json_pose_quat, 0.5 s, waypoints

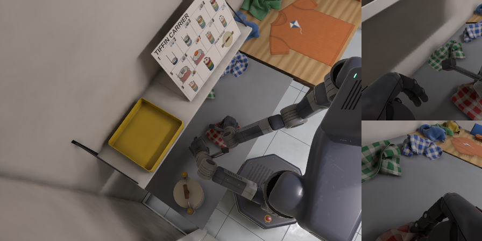R 443 -63 27, 34 5 -94, 14 -99 0, 0, tips 15 33 125, 25 46 124, 5 49 126, -10 43 56, -22 42 51. L 431 132 207, -2 -23 -97, -91 42 -8, 34, tips 15 -23 125, 24 -71 125, 6 -72 125, -10 -40 66, -22 -39 60. Base. Camera 204 371 1484, 29 -21 -93, -82 -56 -13
{"right": {"position": [0.443, -0.063, 0.027], "rotation": [0.012, -0.982, -0.071, -0.175], "gripper": 0.000, "thumb": [0.015, 0.033, 0.125], "index": [0.025, 0.046, 0.124], "middle": [0.005, 0.049, 0.126], "ring": [-0.010, 0.043, 0.056], "little": [-0.022, 0.042, 0.051]}, "left": {"position": [0.431, 0.132, 0.207], "rotation": [0.068, 0.533, -0.838, 0.092], "gripper": 0.034, "thumb": [0.015, -0.023, 0.125], "index": [0.024, -0.071, 0.125], "middle": [0.006, -0.072, 0.125], "ring": [-0.010, -0.040, 0.066], "little": [-0.022, -0.039, 0.060]}, "base": [0.000, 0.000, 0.000]}

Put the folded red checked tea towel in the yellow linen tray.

{"right": {"position": [0.446, -0.067, 0.033], "rotation": [0.023, -0.976, -0.131, -0.172], "thumb": [0.017, 0.061, 0.115], "index": [0.021, 0.037, 0.120], "middle": [0.005, 0.036, 0.119], "ring": [-0.010, 0.044, 0.056], "little": [-0.021, 0.041, 0.052]}, "left": {"position": [0.433, 0.129, 0.205], "gripper": 0.035, "index": [0.024, -0.072, 0.125], "middle": [0.006, -0.070, 0.125], "little": [-0.021, -0.040, 0.058]}}
